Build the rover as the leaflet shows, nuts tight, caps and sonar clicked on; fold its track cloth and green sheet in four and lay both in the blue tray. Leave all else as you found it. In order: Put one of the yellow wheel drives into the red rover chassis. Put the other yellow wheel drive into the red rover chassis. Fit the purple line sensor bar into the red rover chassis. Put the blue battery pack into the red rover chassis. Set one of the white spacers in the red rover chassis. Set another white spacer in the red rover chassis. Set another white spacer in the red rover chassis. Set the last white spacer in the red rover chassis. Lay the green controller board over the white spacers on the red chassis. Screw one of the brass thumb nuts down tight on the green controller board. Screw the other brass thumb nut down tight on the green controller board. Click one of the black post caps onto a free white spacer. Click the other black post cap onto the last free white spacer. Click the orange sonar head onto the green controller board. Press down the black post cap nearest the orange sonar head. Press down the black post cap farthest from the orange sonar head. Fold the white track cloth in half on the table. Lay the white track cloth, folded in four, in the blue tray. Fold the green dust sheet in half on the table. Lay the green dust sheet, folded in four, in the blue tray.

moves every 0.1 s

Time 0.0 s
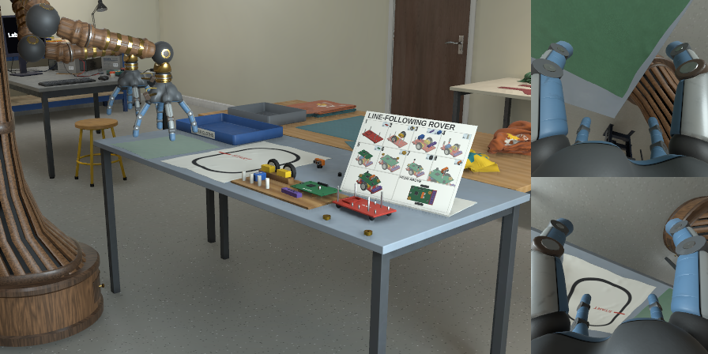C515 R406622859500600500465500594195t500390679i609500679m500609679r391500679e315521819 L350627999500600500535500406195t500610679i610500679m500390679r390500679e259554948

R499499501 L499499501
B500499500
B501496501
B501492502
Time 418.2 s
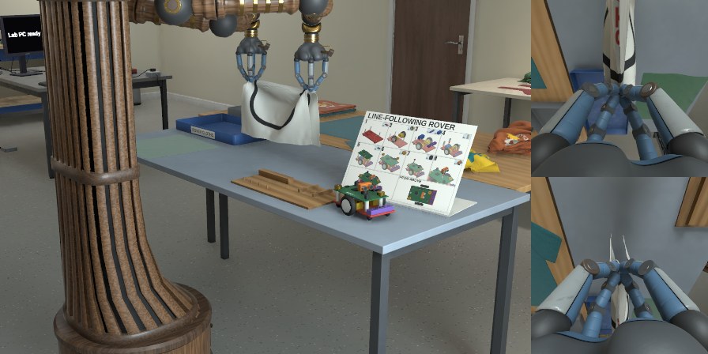C515 R543593925500600500400500508006t500487679i511500678m499513677r489503677e535505822 L482593997500600500491500400003t500513679i513500678m500489678r490498678e457527895

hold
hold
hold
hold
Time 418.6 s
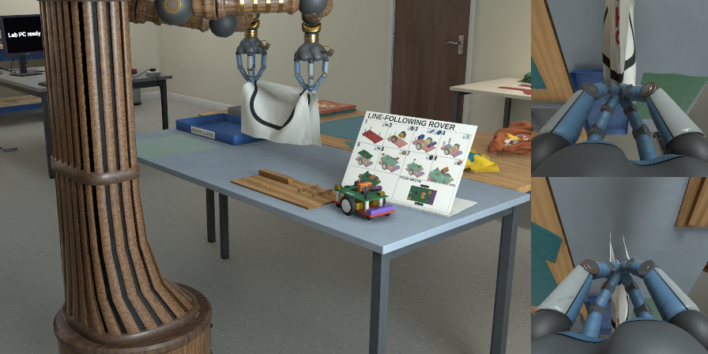C515 R543593925500600500400500508006t500487679i511500678m499513677r489503677e535505822 L482593997500600500491500400003t500513679i513500678m500489678r490498678e457527895

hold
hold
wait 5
R498505499 L498505500
R497511498e500507502 L497512499501500499500
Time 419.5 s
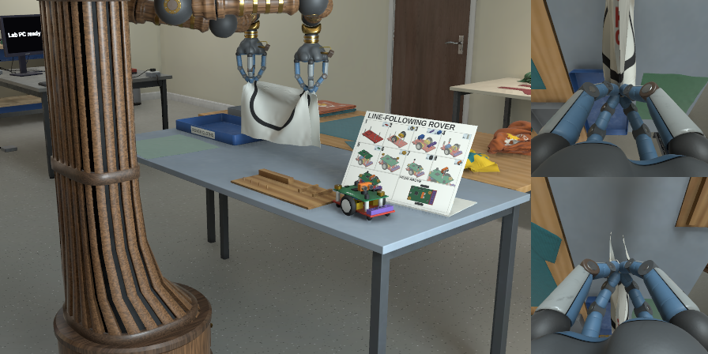C515 R543595925500600500400500508006t500487679i511500678m499513677r489503677e535506822 L482594997500600500491500400003t500513679i513500678m500489678r490498678e457528895

R495518497501500499500e500507500 L494519497
R492521495 L492522495501500499500
R489521492501500498500 L489522492501500498500e497515491
R487517490502500498500 L488517490502500497500e497510487
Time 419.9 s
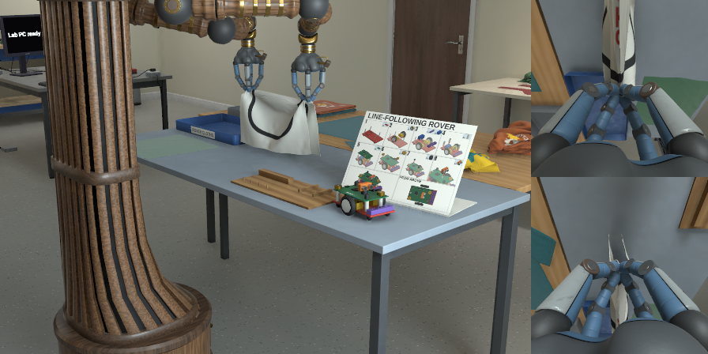C515 R540604922502600501400502508006t500487679i511500678m499513677r489503677e535509820 L479604994502600502492502400003t500513679i513500678m500489678r490498678e456533891

R484516487502500498500 L483516487502500498500e496512484
R482515485502500498500 L481515485502500498500e495513483
R480513485502500497500 L481513485502500498500e494513481
R481512485502500497500 L481513486502500498500e494512483
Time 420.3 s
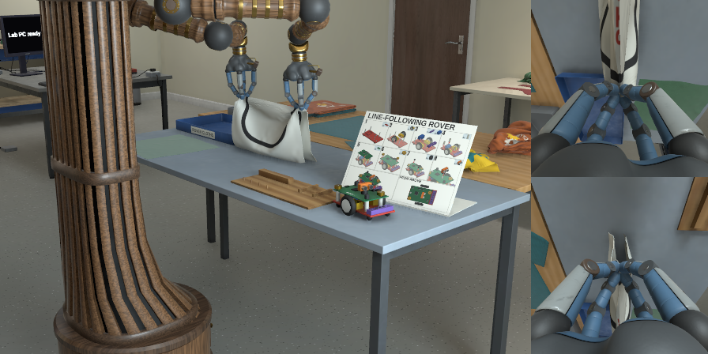C515 R533611916506600505401506509006t500487679i511500678m499513677r489503677e536512813 L471611988506600505492506401003t500513679i513500678m500489678r490498678e453538882

R481511485502500498500 L481512486502500498500e494511483
R481510485502500498500 L480511485502500498500e493511482
R480510484502500498500 L480511484502500498500e493510483
R480510484502500498500 L480511484501500498500
